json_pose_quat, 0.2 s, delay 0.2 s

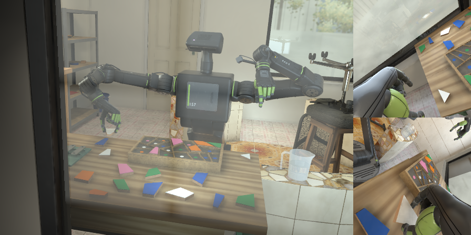R 456 -343 81, 25 6 -97, -25 97 0, 22, tips 15 20 124, 15 70 126, 7 44 64, -10 40 58, -21 40 52. L 324 282 245, 0 1 -100, -98 -21 0, 39, tips 15 -10 124, 14 -84 125, 6 -44 74, -10 -40 66, -22 -39 59. Base. Camera 1759 273 559, -93 -23 -28, -25 97 5
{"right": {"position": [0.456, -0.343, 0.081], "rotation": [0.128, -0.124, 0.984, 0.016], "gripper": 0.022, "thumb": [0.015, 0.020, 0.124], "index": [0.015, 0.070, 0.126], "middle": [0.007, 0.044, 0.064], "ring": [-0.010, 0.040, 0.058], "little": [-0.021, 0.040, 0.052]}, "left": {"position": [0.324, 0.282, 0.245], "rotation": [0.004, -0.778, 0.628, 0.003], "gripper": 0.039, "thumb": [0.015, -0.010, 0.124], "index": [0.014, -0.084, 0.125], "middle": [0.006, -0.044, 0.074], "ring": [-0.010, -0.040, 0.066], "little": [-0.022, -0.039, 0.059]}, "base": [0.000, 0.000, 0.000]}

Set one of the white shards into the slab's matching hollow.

{"right": {"position": [0.476, -0.257, 0.085], "rotation": [0.117, -0.416, 0.900, 0.058], "gripper": 0.007, "thumb": [0.016, 0.031, 0.122], "index": [0.017, 0.057, 0.123], "middle": [0.007, 0.045, 0.063], "ring": [-0.010, 0.042, 0.056], "little": [-0.021, 0.041, 0.052]}, "left": {"position": [0.324, 0.283, 0.245], "rotation": [0.003, -0.778, 0.628, 0.003]}}
